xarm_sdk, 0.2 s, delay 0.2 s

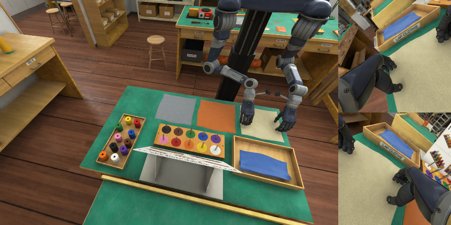R 372 60 19, 3 12 -99, 100 -1 3, 52, tips 15 13 124, 21 80 125, 4 80 125, -13 81 121, -28 83 109. L 377 245 19, 3 -12 -99, -100 0 -3, 52, tips 15 -13 125, 21 -80 126, 4 -81 125, -13 -81 122, -28 -83 109. Base. Camera 1085 -312 836, -62 -13 -77, -21 98 0
right.set_servo_cartesian([372.4, 60.3, 18.8, 178.3, -6.8, 89.7])
right.set_gripper_position(459)
right.move_thumb(14.8, 13.0, 124.4)
right.move_index(21.2, 79.8, 125.5)
right.move_middle(3.7, 80.0, 125.4)
right.move_ring(-12.6, 81.0, 121.5)
right.move_little(-27.8, 83.0, 109.2)
left.set_servo_cartesian([376.6, 244.7, 19.5, -178.3, -6.7, -90.4])
left.set_gripper_position(461)
left.move_thumb(14.6, -13.1, 124.6)
left.move_index(21.1, -79.8, 125.7)
left.move_middle(4.0, -80.6, 125.4)
left.move_ring(-12.5, -80.6, 121.8)
left.move_little(-28.0, -82.7, 109.3)
base.move(0.0, 0.0, 0.0)

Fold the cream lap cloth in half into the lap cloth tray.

right.set_servo_cartesian([372.3, 60.7, 14.4, 178.2, -6.8, 89.8])
right.set_gripper_position(461)
right.move_thumb(14.9, 12.8, 124.4)
right.move_index(21.2, 79.9, 125.5)
right.move_middle(3.7, 80.0, 125.3)
right.move_ring(-12.5, 80.4, 121.5)
right.move_little(-27.7, 82.4, 109.2)
left.set_servo_cartesian([375.9, 244.2, 15.2, -178.2, -6.7, -90.4])
left.set_gripper_position(464)
left.move_thumb(14.7, -12.9, 124.6)
left.move_index(21.1, -80.0, 125.7)
left.move_middle(4.0, -80.7, 125.3)
left.move_ring(-12.5, -80.7, 121.8)
left.move_little(-27.9, -82.9, 109.3)
base.move(-0.1, 0.1, 0.0)
